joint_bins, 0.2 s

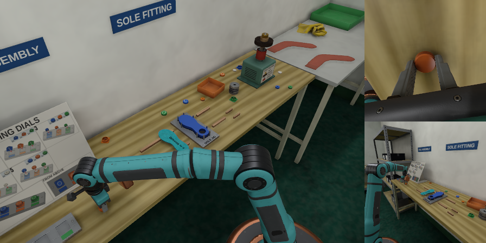R joints -27 17 85 0 77 132, 742 352 20, 0 0 -100, 97 -26 0, 33. Camera 176 638 976, 39 -62 -68, -85 -53 -1

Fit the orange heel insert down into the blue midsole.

128 128 127 128 129 128 54
